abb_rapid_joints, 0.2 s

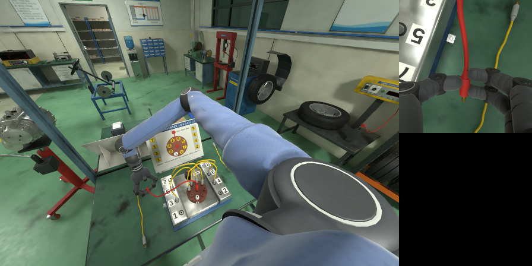R joints 85 22 -117 90 -67 14 66, 657 -77 895, -35 2 -94, -2 100 3, 8, tips 0 -16 157, 15 12 159, -15 15 159. Torso joints 908. Base. Head -40 39. Camera 124 -58 1734, 59 -49 -64, -64 -77 0
MoveAbsJ [84.7,22.0,-116.9,90.5,-67.5,14.1,66.1], vmax, fine, tool0;
g_MoveTo 7.5;
Set_thumb [0.0,-16.5,157.2];
Set_index [15.2,12.4,159.2];
Set_middle [-15.2,14.7,159.4];
Set_torso [908.0];
Set_base [0.0,0.0,0.0];
Set_head [-40.0,39.5];

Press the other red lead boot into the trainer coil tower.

MoveAbsJ [83.8,30.3,-113.6,92.0,-66.9,18.6,69.8], vmax, fine, tool0;
g_MoveTo 0.0;
Set_thumb [0.0,0.3,147.1];
Set_index [15.2,-1.7,151.3];
Set_middle [-15.2,0.3,151.5];
Set_head [-39.9,39.5];
